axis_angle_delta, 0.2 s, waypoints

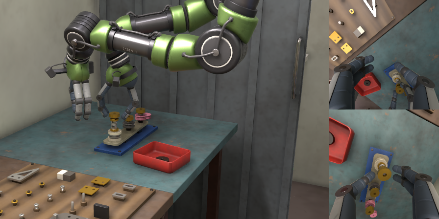R 567 59 112, 17 6 -98, 92 35 18, 38, tips 0 -28 145, 12 26 146, -12 27 147. L 600 200 153, 0 0 -100, 73 -68 0, 46, tips 0 32 146, 12 -31 146, -12 -31 147. Base. Camera -99 1277 560, 37 -88 -30, -92 -39 2

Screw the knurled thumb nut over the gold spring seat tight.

right position: 0.0 -0.1 0.0; rotation: -0.01 0.01 1.00 38.0; gripper: 3.8; thumb: 0.0 0.0 0.0; index: 0.0 0.0 0.0; middle: 0.0 0.1 0.0
left position: 0.0 0.0 0.0; gripper: 4.6; thumb: 0.0 0.0 0.0; index: 0.0 0.0 0.0; middle: 0.0 0.0 0.0
base: 0.0 0.0 0.0
